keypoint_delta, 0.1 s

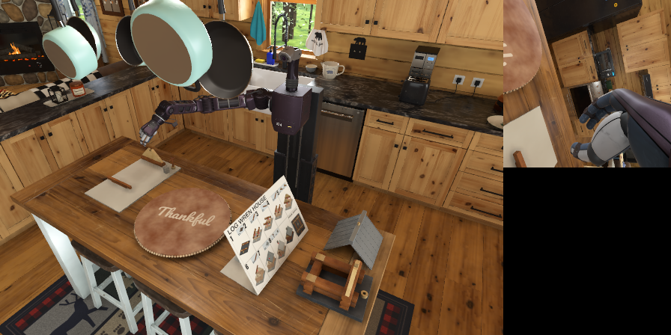R -539 814 1382, -53 85 3, -26 -13 -96, 27, tips 12 19 104, 20 59 105, 5 59 105, -8 33 56, -18 33 50. Base. Camera 2043, -1 58 82, 100 1 0

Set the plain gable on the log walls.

R493503502501501499501501499t500500500i500500500m500500500r500500500l500500500 B504463440
